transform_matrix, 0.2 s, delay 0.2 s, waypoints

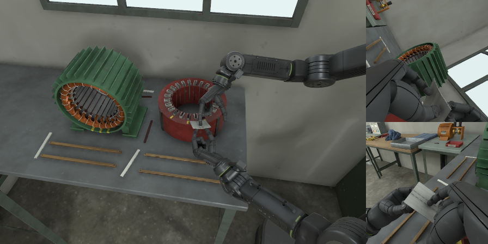R 565 -103 164, -35 62 -70, 90 44 -6, 48, tips 13 -2 104, 13 80 105, 5 37 62, -8 34 55, -17 33 50. L 590 -53 159, 35 -86 36, -93 -38 0, 10, tips 12 -23 104, 13 -55 105, 5 -37 62, -8 -34 56, -18 -33 51. Base. Camera 510 427 742, 19 -64 -75, -96 -28 0
right matrix: -0.269 0.897 -0.350 0.565 0.654 0.438 0.617 -0.103 0.707 -0.063 -0.705 0.164; gripper: 0.048; thumb: 0.013 -0.002 0.104; index: 0.013 0.080 0.105; middle: 0.005 0.037 0.062; ring: -0.008 0.034 0.055; little: -0.017 0.033 0.050
left matrix: -0.135 -0.926 0.353 0.590 0.331 -0.378 -0.865 -0.053 0.934 0.000 0.357 0.159; gripper: 0.010; thumb: 0.012 -0.023 0.104; index: 0.013 -0.055 0.105; middle: 0.005 -0.037 0.062; ring: -0.008 -0.034 0.056; little: -0.018 -0.033 0.051
base: 0.000 0.000 0.000

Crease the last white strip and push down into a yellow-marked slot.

right matrix: -0.266 0.898 -0.351 0.565 0.655 0.436 0.617 -0.102 0.707 -0.066 -0.704 0.164; thumb: 0.013 -0.002 0.105; middle: 0.005 0.037 0.061
left matrix: -0.141 -0.926 0.351 0.592 0.330 -0.378 -0.865 -0.057 0.933 -0.006 0.359 0.165; thumb: 0.012 -0.023 0.105; middle: 0.005 -0.037 0.063; ring: -0.008 -0.034 0.055
base: 0.001 0.000 0.000
